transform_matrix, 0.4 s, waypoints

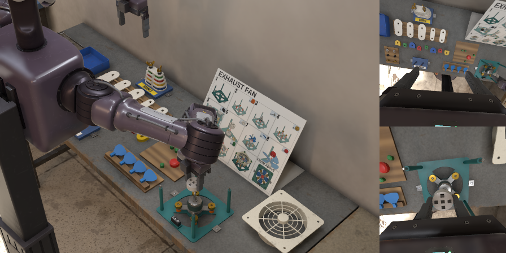R 341 -322 136, 0 1 -100, -10 -99 -1, 46. L 509 113 468, 0 0 -100, 0 -100 0, 110. Base. Camera -576 -1173 1452, 55 52 -65, 68 -73 -1
right matrix: 0.995 -0.102 0.002 0.341 -0.102 -0.995 0.006 -0.322 0.001 -0.006 -1.000 0.136; gripper: 0.046
left matrix: 1.000 -0.001 0.001 0.509 -0.001 -1.000 0.002 0.113 0.001 -0.002 -1.000 0.468; gripper: 0.110
base: 0.000 0.000 0.000

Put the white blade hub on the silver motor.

right matrix: 0.997 -0.081 0.002 0.339 -0.081 -0.997 -0.003 -0.330 0.002 0.003 -1.000 0.124; gripper: 0.034
left matrix: 1.000 -0.001 0.000 0.511 -0.001 -1.000 0.001 0.115 0.000 -0.001 -1.000 0.467
